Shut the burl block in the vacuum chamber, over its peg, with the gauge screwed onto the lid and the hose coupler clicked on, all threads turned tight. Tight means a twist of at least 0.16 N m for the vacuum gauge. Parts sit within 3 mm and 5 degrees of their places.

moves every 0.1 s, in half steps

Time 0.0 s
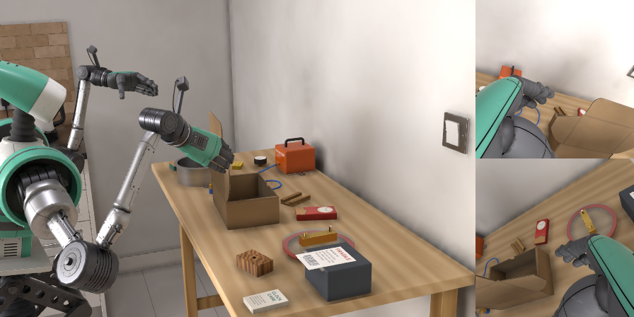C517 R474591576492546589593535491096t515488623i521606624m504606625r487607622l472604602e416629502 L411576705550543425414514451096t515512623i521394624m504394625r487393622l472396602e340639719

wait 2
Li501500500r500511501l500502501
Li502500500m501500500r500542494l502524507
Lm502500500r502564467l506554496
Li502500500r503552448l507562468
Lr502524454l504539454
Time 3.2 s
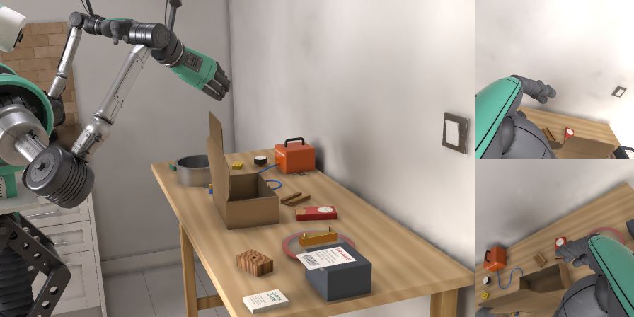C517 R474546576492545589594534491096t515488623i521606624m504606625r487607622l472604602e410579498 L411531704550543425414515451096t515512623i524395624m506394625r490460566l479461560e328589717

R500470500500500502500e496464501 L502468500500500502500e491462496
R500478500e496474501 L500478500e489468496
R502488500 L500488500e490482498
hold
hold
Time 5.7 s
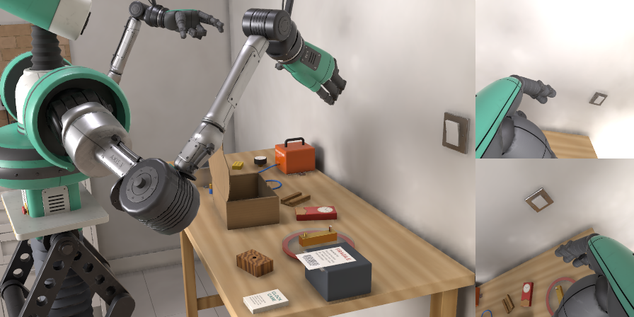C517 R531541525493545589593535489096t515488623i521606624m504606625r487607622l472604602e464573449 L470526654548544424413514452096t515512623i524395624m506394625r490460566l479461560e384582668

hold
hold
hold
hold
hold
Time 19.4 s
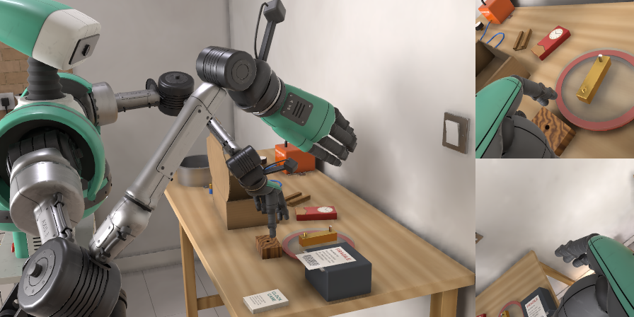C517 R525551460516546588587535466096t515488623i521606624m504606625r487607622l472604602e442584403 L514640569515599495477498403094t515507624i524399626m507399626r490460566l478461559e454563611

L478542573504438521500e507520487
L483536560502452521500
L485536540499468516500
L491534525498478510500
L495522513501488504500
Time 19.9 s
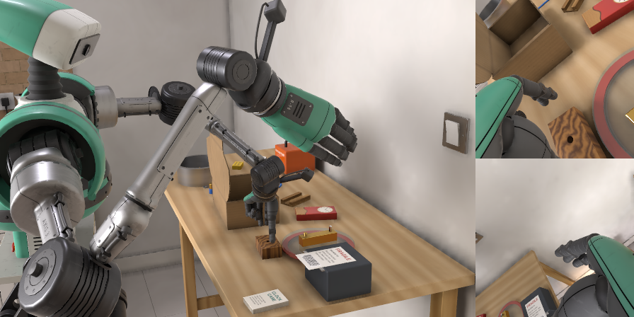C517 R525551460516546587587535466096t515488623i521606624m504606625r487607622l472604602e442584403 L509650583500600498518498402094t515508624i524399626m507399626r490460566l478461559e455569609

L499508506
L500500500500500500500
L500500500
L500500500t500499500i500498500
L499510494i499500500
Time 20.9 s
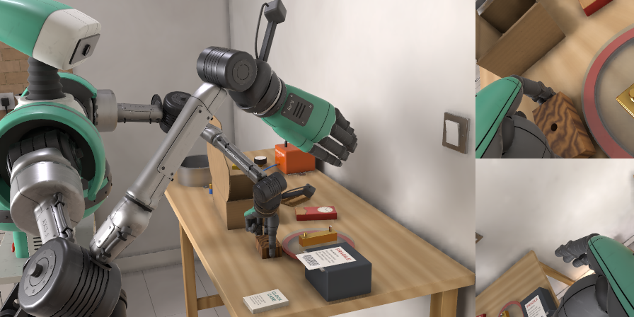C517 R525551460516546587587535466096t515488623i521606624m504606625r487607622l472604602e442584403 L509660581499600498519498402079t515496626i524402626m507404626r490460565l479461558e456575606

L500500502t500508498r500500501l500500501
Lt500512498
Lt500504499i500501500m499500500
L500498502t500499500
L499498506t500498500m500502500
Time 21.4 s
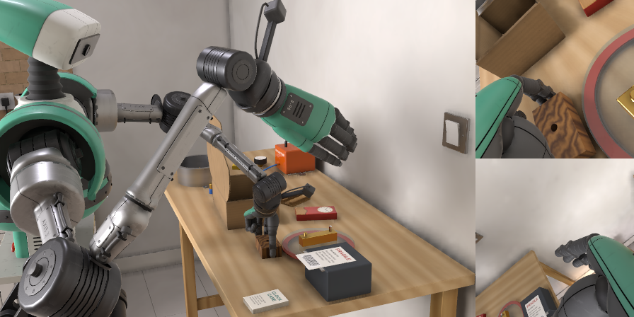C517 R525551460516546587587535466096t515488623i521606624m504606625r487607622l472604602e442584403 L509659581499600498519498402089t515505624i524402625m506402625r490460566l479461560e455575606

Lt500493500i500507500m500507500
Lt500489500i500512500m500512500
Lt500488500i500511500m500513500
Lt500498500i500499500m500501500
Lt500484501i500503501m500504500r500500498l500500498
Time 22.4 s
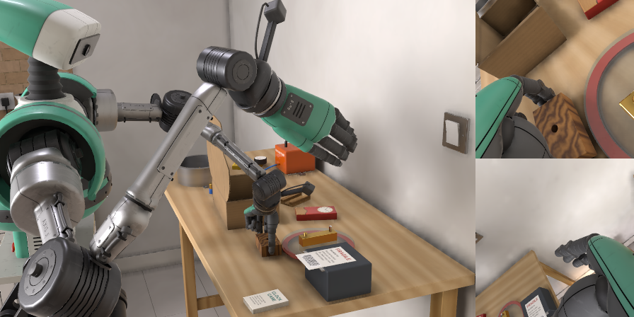C517 R525551460516546587587535466096t515488623i521606624m504606625r487607622l472604602e442584403 L509658582499600498518498402074t515498625i524409626m506408625r490460562l479460556e455574607

L504440511500502500500r500500497l500500498e494462519
L505424524500504500500e490452527
L505416544500506500500r500499497l500500498e481452539
L503418560500508500500e471450547
L502424574500510500500r500499498l500499498
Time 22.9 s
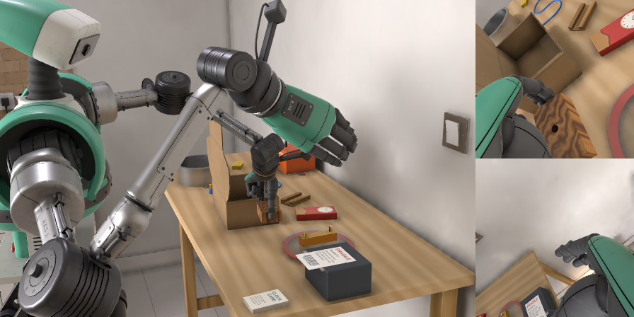C517 R525551460516545588587535466096t515488623i521606624m504606625r487607622l472604602e442584403 L511636593500600498512498401074t515498625i524409626m507409625r490459558l479460553e451562616

L501430582500510500500
L497438587502510502500
L499442592502510500500r499499499l500499499
L496448595500512500500
L493452597500512500500e446478543
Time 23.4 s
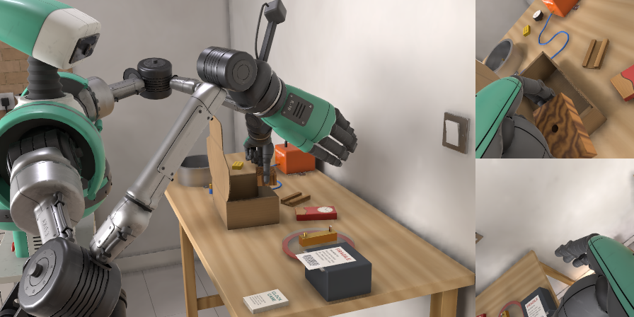C517 R525551460516546588587535466096t515488623i521606624m504606625r487607622l472604602e442584403 L511622615500600498503498400074t515498625i524409626m507409625r490458557l478459551e438554630

L491458598500512500500r500499499e444478539
L489460600502512500500
L484462601502512500500
L482468601500514500500
L478470602500514498500
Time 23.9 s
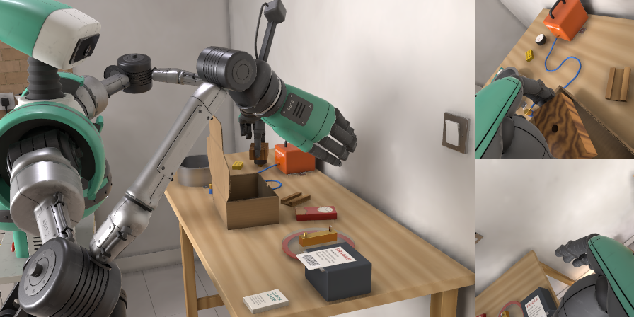C517 R525551460516546588587535466096t515488623i521606624m504606625r487607622l472604602e442584403 L507611645500600498489498401074t515498625i524409626m507409625r490457556l478458551e423552640

L474474601500514498500e441500526
L470478600500514500500
L468480601502514500500
L464482601502514498500
L458486597500514498500
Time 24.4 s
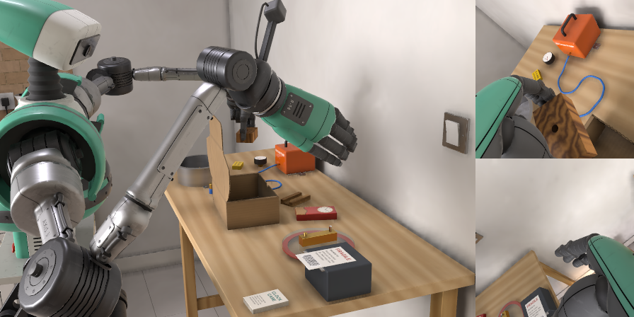C517 R525551460516546587587535466096t515488623i521606624m504606625r487607622l472604602e442584403 L498605673500600499476499403074t515498625i524409626m507409625r490457556l478458551e407554646

L455490597500514500500
L453494596502514500500e453510508
L449498593502514500500e456510507
L445502593500514498500e458516507
L443508592500514498500e462516504
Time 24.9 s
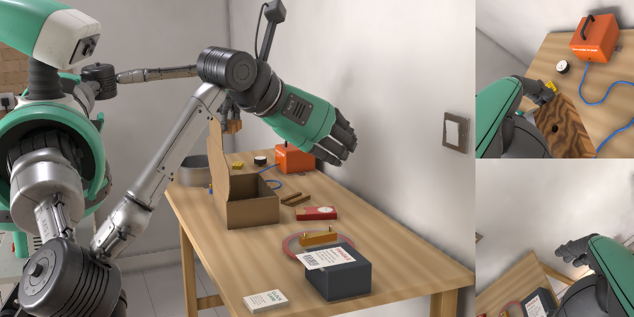C517 R525551460516546588587535466096t515488623i521606624m504606625r487607622l472604602e442584403 L485605699501600498463499407074t515498625i524409626m507409625r490457556l478458551e395558649

L442514590500512500500t503467497m499517498
L440522587502512500500
L441526585502512498500
L439536581502510500500
L441544575500510500500
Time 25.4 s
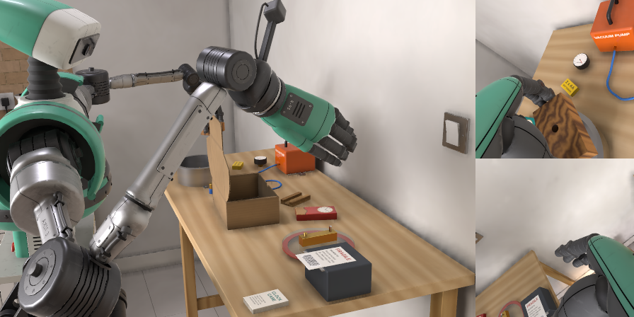C517 R525551460516546588587535466096t515488623i521606624m504606625r487607622l472604602e442584403 L469613722501600499453499412074t516498625i524409626m506409625r490457556l478458551e390561649

L444558568500510500500
L448570560502510498500
L455580546502508498500
L465588531502506500500
L476584515500504500500
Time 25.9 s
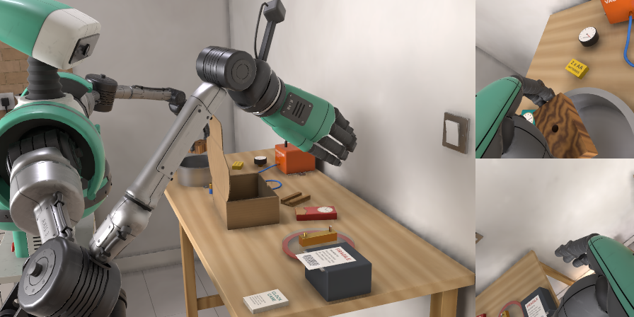C517 R525551460516546587587535466096t515488623i521606624m504606625r487607622l472604602e442584403 L457634735501600499446500416074t516498625i524409626m506409625r490457556l478458551e394566649

L489570506500504500500
L496556501t500467497
L500544498
L500528498
hold
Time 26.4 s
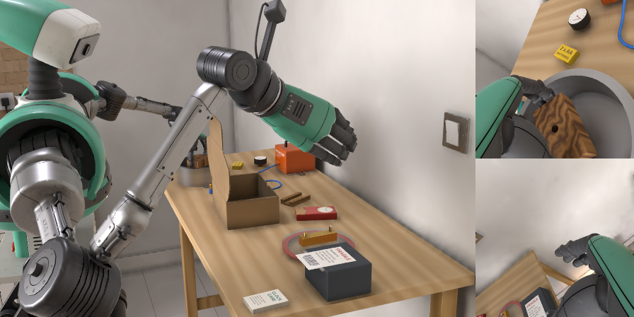C517 R525551460516546587587535466096t515488623i521606624m504606625r487607622l472604602e442584403 L456646735501600499445500416074t516498625i524409626m506409625r490457556l478458551e399572648

hold
L500498500
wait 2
L500504498
L500510498498500500500
L500516498
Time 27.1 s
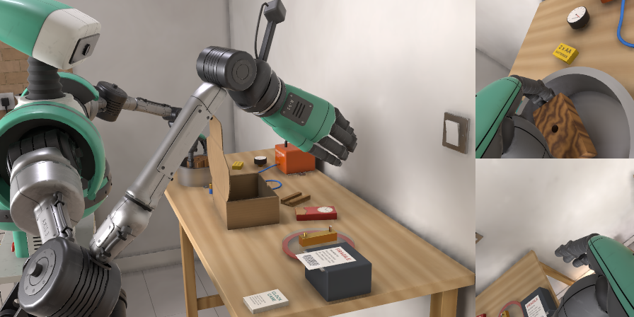C517 R525551460516546587587535466096t515488623i521606624m504606625r487607622l472604602e442584403 L456647735501600498445499416074t516498625i524409626m506409625r490457556l478458551e400573648

L500522498
L498530500
L500536500
L500534502
L502528500
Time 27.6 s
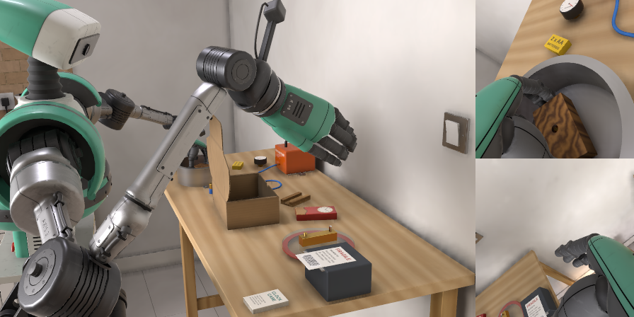C517 R525551460516546587587535466096t515488623i521606624m504606625r487607622l472604602e442584403 L455655735501600498446499416074t516498625i524409626m506409625r490457556l478458551e405579646

L500516500
hold
hold
hold
L500500500t500470498i499515500m500515499
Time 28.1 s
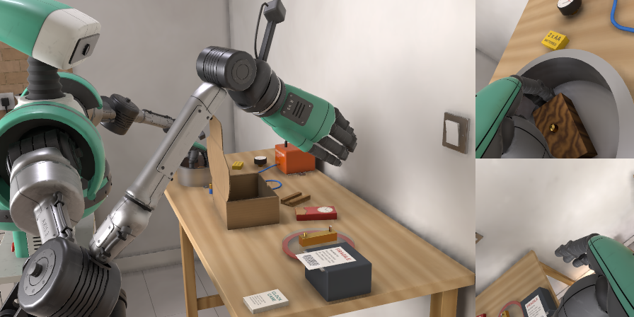C517 R525551460516546587587535466096t515488623i521606624m504606625r487607622l472604602e442584403 L455658735501600498446499416074t515498625i524409626m506409625r490457556l478458551e407582645

Lt500486500i500507500m500507499
Lt500501500i500499500m500499500
L500500500i500499500
Lt500501500i500498500m500498500
Lt500501500i500498500m500498500
Lt500503500i500496500m500496500
Li500497500m500497500
Lm500497500r500502502l500501501
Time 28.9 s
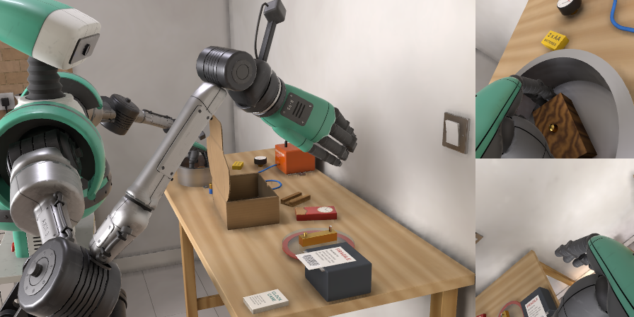C517 R525551460516546587587535466096t515488623i521606624m504606625r487607622l472604602e442584403 L455658735501600498446499416085t515503624i524403626m506404625r490457556l478458551e407582645

Li500499500r500502506l501502505
Lr500500505l500501504
L500482500r500501504l500501503
L500460500t500501500r500500502l500500502
L498432500r500500502
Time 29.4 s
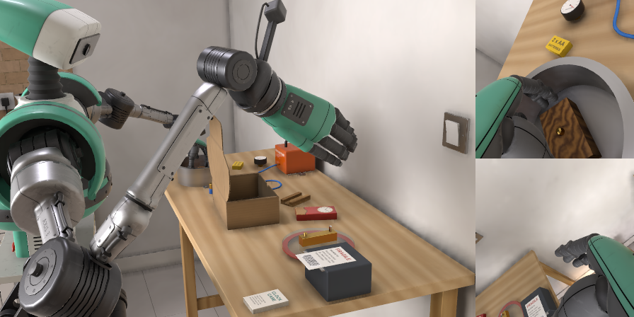C517 R525551460516546587587535466096t515488623i521606624m504606625r487607622l472604602e442584403 L456652735501600498445499416087t515504624i524402626m506403625r490459562l478460556e404578646

L498410498r500500502
L498414500r500500502l500500502
L498434500r500500502
L500462500r500500502
Ll501500501
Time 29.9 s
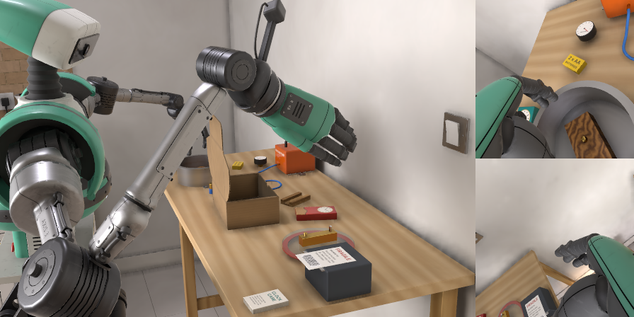C517 R525551460516546588587535466096t515488623i521606624m504606625r487607622l472604602e442584403 L456635735501600499445500416087t515505624i524402626m506403625r490459565l478460558e394568649

L500498500l501500501
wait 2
Li500499500r500500501
Lt500502500i499497500m500498500r500503508l500501503
Lt500505499i498494499m499495500r499495532l502505517
Lt500507499i497493499m498493500r495466553l498487542
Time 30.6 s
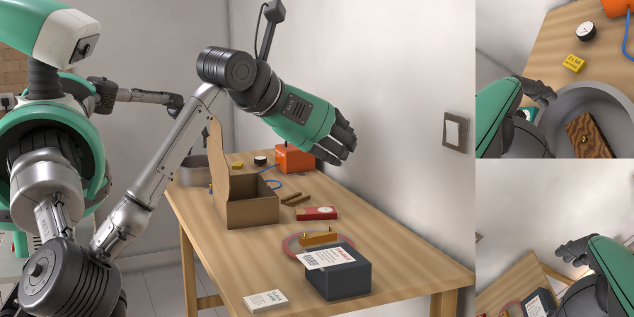C517 R525551460516546587587535466096t515488623i521606624m504606625r487607622l472604602e442584403 L455635735501600498445499416092t515507624i523399625m506401625r489462576l479463564e394568649

Li498495499m498493500r499441546l493452545
Lr500443524l491436527
Lr499468504
Lr500485499l499475493
Lt500495501i500501500m500501500r499497499l501498499
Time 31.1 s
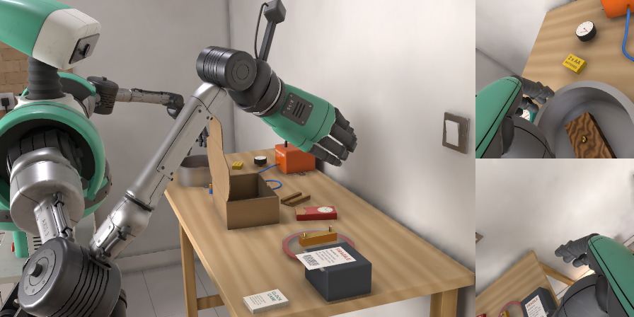C517 R525551460516546587587535466096t515488623i521606624m504606625r487607622l472604602e442584403 L455635735501600498445499416096t515512623i521394624m504394625r488401623l471403606e394568649

L504484499500498500500t500489501i500506501m500507500r499505499l501511504
L511462498498496498500t500484501i500512501m500512500r500510499l501509504
L525438489497496493500t500487500i500515501m500512500r500511500l500508503
L540424474496494489500t500488500i500513500m500512500r500512500l500508501
L556426459493492486500t500487500i500512500m500512500r500512500l500513501
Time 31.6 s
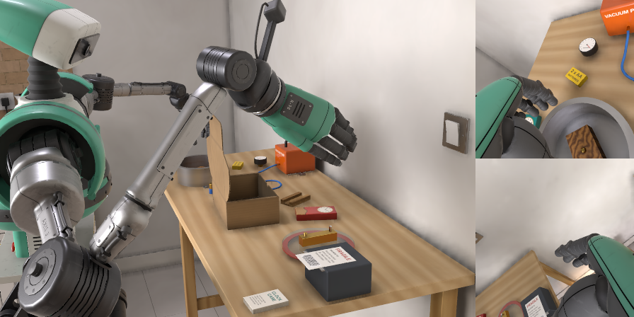C517 R525551460516546587587535466096t515488623i521606624m504606625r487607622l472604602e442584403 L461623732506600497448500414070t515494624i521410626m504408625r488410622l472412609e391565649

L564434448493490484500t500486500i500511500m500512500r500512500l500511500
L572446442494488482500t500489500i500512500m500512500r500511500l500503499
L575456436492488482500t500497500i500506500m500511500r500505500l500503500e496488501
L576466433492490480500t500498500i500505500m500505500r500505500l500502500e500490502
L576472431492488478500t500502500i500501500m500501500r500502500e502494502
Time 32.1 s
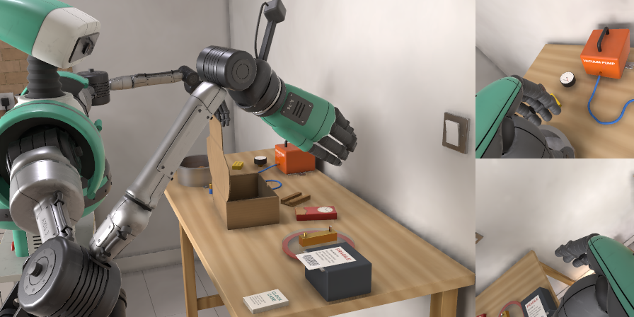C517 R525551460516546587587535466096t515488623i521606624m504606625r487607622l472604602e442584403 L481609716523597492458502409042t515482624i521424625m504425625r488424622l472423609e389562649

L573480428492486480500t500492499i500506500m500501500e504498501
L574480424494486480500t500498500i500502500m500502500e508498502
L572486421496486479500t500490498i500505499m500503499e512496503
L571488419496486479500t500502500i500499500m500501500e516496499
L568490414496486481500e523494499
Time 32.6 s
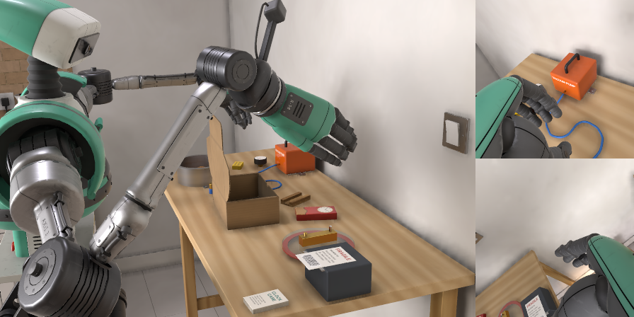C517 R525551460516546587587535466096t515488623i521606624m504606625r487607622l472604602e442584403 L499604698540591492469505405033t515475623i521429625m504426625r488426622l472424609e392561649

L562498411498484483500e529496498
L559500408499484485500e536494495
L557502406499484485500e542494495
L552502403501484488500e549492492
L546508400502484492500e555492489
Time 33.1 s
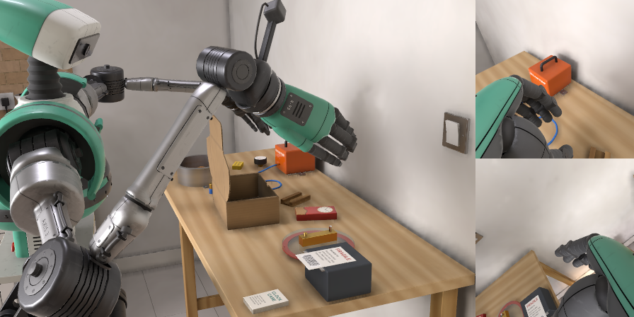C517 R525551460516546587587535466096t515488623i521606624m504606625r487607622l472604602e442584403 L517604670554584499486508401038t515479624i521427625m504426625r488426622l472424609e402560648

L541508396501482494500e565492485
L537512395503482497500e570492480
L533514395502484498500e575492473
L527518393502484500500e579494466
L523520394503484503500e578498460
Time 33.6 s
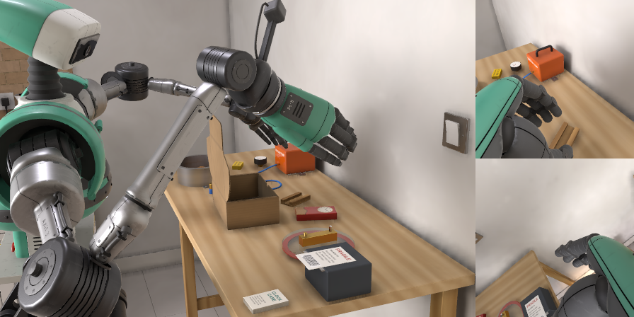C517 R525551460516546587587535466096t515488623i521606624m504606625r487607622l472604602e442584403 L527608642556582510502510401038t515479624i521427625m504426625r488426622l472424609e422558641

L521522394503484505500e584504451
L517526393503484507500e582506444
L515530393502486509500e579506435
L515530395500486508500
L512534396500486510500
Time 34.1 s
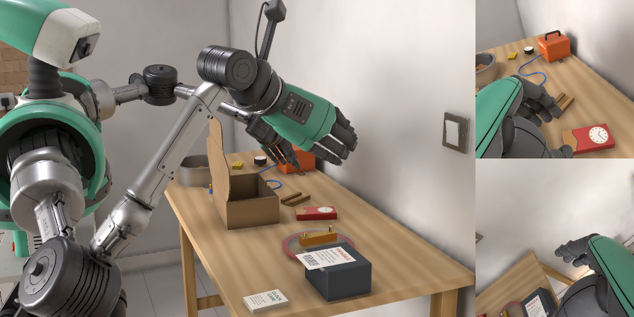C517 R525551460516546587587535466096t515488623i521606624m504606625r487607622l472604602e442583403 L531614616549585518515513402038t515479624i521427625m504426625r488426622l472424609e443559625

L511546400500486510500
R500498500 L515548403500486510500e561530409
L516558409500488510500
L516564417500490508500
L514566434500490508500
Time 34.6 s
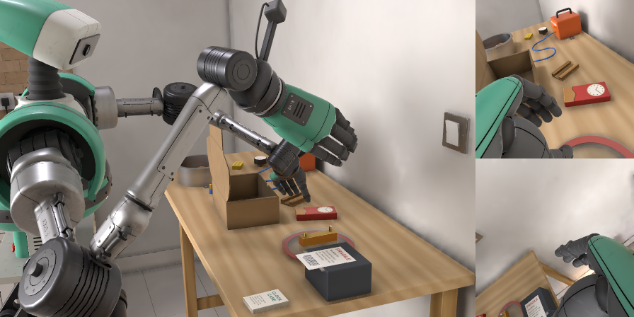C517 R525551460516546587587535466096t515488623i521606624m504606625r487607622l472604602e442584403 L534630588537590525527515405038t515479624i521427625m504426625r488426622l472424609e458569601

L514566454499492506500
L514558474500494502500
L510548490
L507530497500498500500
hold
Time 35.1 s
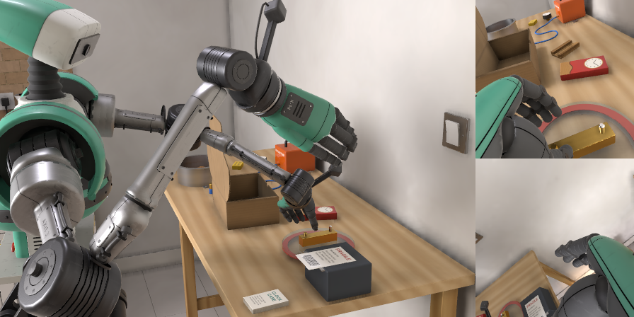C517 R525551460516546587587535466096t515488623i521606624m504606625r487607622l472604602e442584403 L537645581532591526532516406038t515479624i521427625m504426625r488426622l472424609e461579585

hold
hold
L505514503r500502500l500502500
L513528505500502500500t500493499i500504499m500502499
L516536503t500499500i500501500m500502500
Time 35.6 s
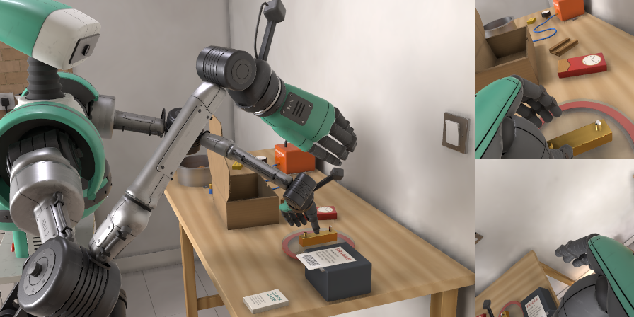C517 R525551460516546587587535466096t515488623i521606624m504606625r487607622l472604602e442584403 L538648582532591526531516406036t515478624i521428625m504426625r488427622l472426609e461582583

L516536503t500493499i500505499m500502500
L513534505t501484496i500509498m500505499e490536461
L511528504t500502501i500499500m500501500e490532463
L505518505t500506501i500496501e493518474
Lt499510502i500494501m500498501
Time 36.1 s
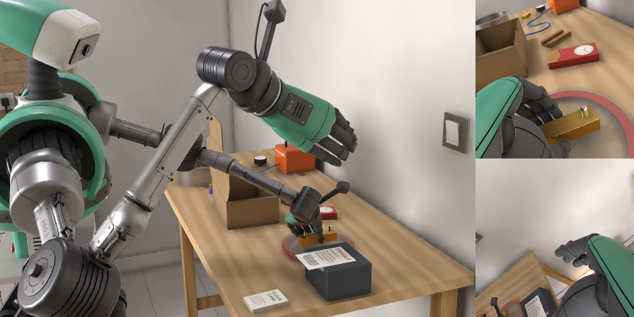C517 R525551460516546588587535466096t515488623i521606624m504606625r487607622l472604602e442584403 L541657583532591526531516406029t515474624i521430625m504430625r488428622l472426609e459589573

Li500498501
hold
Lt500499501i500503500m500503500r500503500l500503500
Lt500496500i500506500m500505500r500505500l500505500
Lt500496500i500506500m500505500r500505500
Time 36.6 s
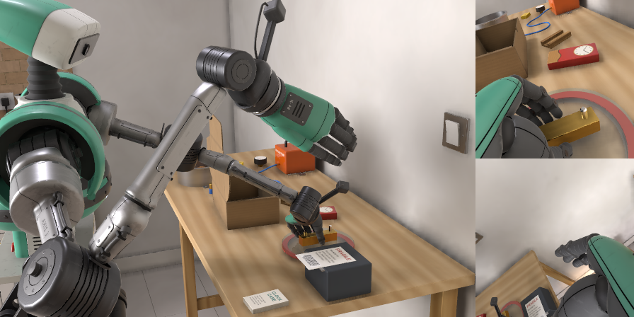C517 R525551460516546588587535466096t515488623i521606624m504606625r487607622l472604602e442584403 L541656583532591526531516406030t516476625i521431626m504431625r488430622l472429609e459589573

Lt499495500i500506500m500505500r500505500l500505500
Lt499496500i500506500m500505500r500505500l500505500
Lt499496500i500506500m500505500r500505500l500505500
Lt500501500i500501500m500505500r500505500l500506500
Lt500492498i500505498m500501499r500507500l500506500
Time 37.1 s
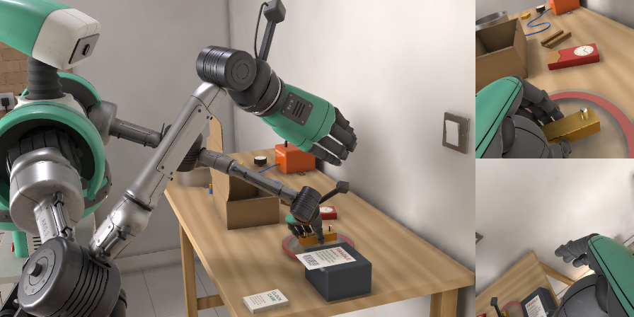C517 R525551460516546587587535466096t515488623i521606624m504606625r487607622l472604602e442584403 L541656583532591526531516406022t515473625i521436626m504437626r488436622l472436609e459589573

Lt502479494i499511496m500504498
Lt503467487i499517493m500507496r500504500
L501500496t504464485i499518493m500508496l501503499
L498484498i500519493m500508496r500505499l501504499
L498460500
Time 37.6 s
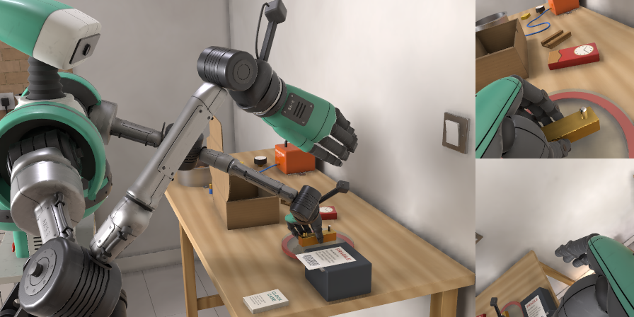C517 R525551460516546587587535466096t515488623i521606624m504606625r487607622l472604602e442584403 L541655582531591526530516406019t516471624i521437626m504438625r488440622l472440609e459588575

L492426507501502496500m501508497r500505498e505474573
L484396507501506496500e503464591
L477386509500508498500e499448588
L475390511500508500500e496444575
L473394511500510500500e491448568
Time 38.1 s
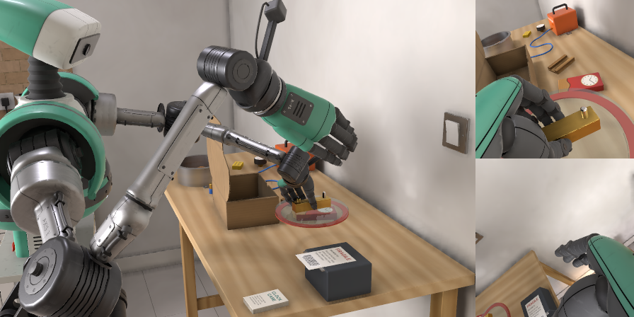C517 R525551460516546588587535466096t515488623i521606624m504606625r487607622l472604602e442584403 L537630585534591524524516404018t517472625i522438626m504439625r487441622l472441609e459578595

L474394509500510500500e487448561
L473392511500510500500t501465485i498519493l501501500e487448552
L473392511500512500500e484450548
L473394513500512500500e480442545
L473394513500512498500e479430539
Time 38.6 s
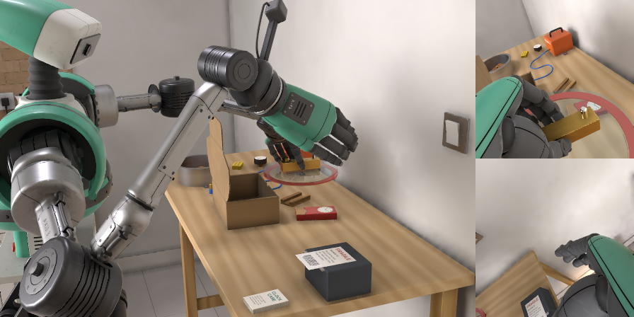C517 R525551460516546587587535466096t515488623i521606624m504606625r487607622l472604602e442584403 L530603588537591520513516402018t516472625i521438626m504439625r487441622l472441609e455564610

L471396512500510500500e474422535
L471396512500510500500e471422529
L471394512500510500500e468426526
L471398512500508500500e467436521
L471402512500508500500e468440516
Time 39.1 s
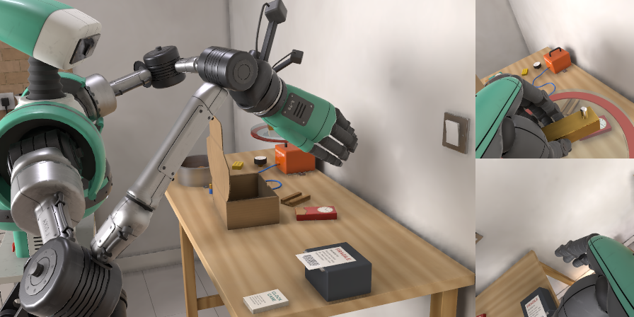C517 R525551460516546587587535466096t515488623i521606624m504606625r487607622l472604602e442584403 L523577591539591516504516401018t516472625i521438626m504439625r487441622l472441609e447545617

L473410511500506500500e468448514
L478432508500504500500e472450506
L485458505e477462503
L491478502e487480501
Le496492499
